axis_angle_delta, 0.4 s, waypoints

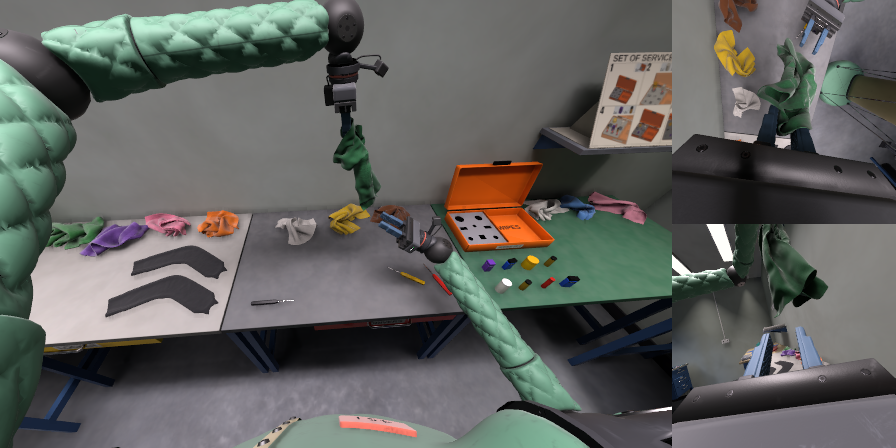R 642 -205 1095, 31 85 42, 94 -33 -2, 33. L 707 -87 1343, -1 -9 -100, -100 9 0, 18. Base. Head -5 44. Camera 145 -10 1582, 71 -6 -70, -9 -100 0

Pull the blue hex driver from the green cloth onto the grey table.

right position: 0.4 3.8 0.6; rotation: 0.90 -0.35 0.27 11.3; gripper: 3.6
left position: 0.0 0.0 0.0; gripper: 0.9
base: 0.0 0.0 0.0
